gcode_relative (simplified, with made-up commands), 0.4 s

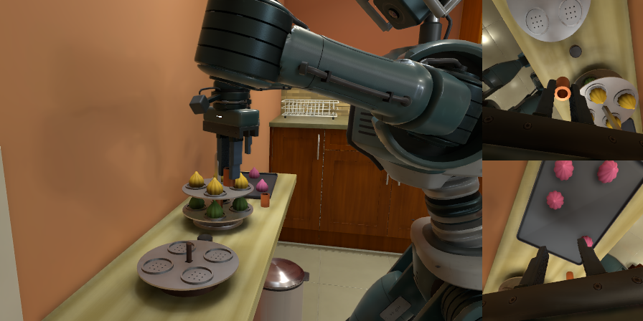R 464 -254 982, -1 0 -100, -71 -70 0, 46. L 384 130 1017, 2 -2 -100, 82 -57 2, 22. Base. Camera 188 800 1188, 24 -95 -21, -97 -25 1

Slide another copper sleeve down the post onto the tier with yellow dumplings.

T2 G91 G1 X31.2 Y-62.1 Z51.5 A0.1 B0.1 C-0.5 S19.3
